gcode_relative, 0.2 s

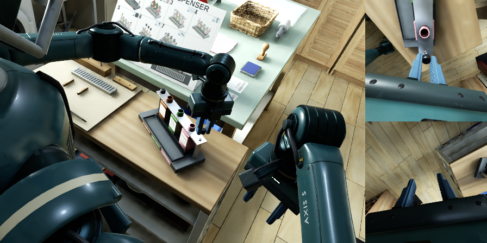R 359 -340 1075, 0 0 -100, 1 100 0, 46. L 512 -68 957, 1 -1 -100, 89 -46 1, 17. Base. Camera 5 -396 1536, 57 46 -69, 73 -66 16

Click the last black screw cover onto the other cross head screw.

T2 G91 G1 X-0.1 Y-0.1 Z-6.8 A0.0 B0.0 C0.0 S0.0
